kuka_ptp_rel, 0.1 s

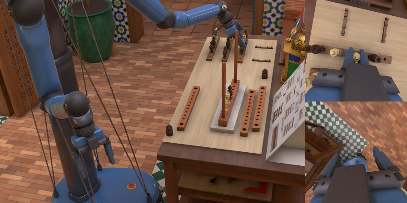R joints 23 -4 127 0 -106 0, 416 -358 968, 27 -11 -96, -39 -92 0, 94. L joints 66 34 55 25 -69 -53, 420 753 896, 51 16 -85, 30 -95 0, 19. Torso joints 741. Base. Camera 1208 -1061 1890, -51 66 -55, 82 56 -8

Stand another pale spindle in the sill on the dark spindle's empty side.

R: PTP_REL {A1 0.09, A2 0.00, A3 -0.01, A4 0.05, A5 0.01, A6 -0.06}
L: PTP_REL {A1 -0.06, A2 -0.58, A3 3.05, A4 -0.37, A5 -2.19, A6 1.13}
L: GRIP(0.0)
